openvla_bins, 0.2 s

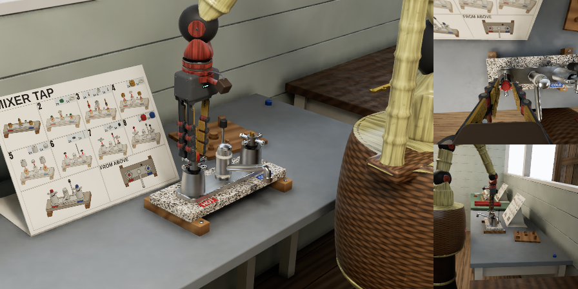R -49 7 1593, -4 92 40, 68 -27 68, 31. Base. Camera 810, 4 -92 -40

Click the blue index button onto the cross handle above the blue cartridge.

130 108 126 128 128 128 67 128 128 128
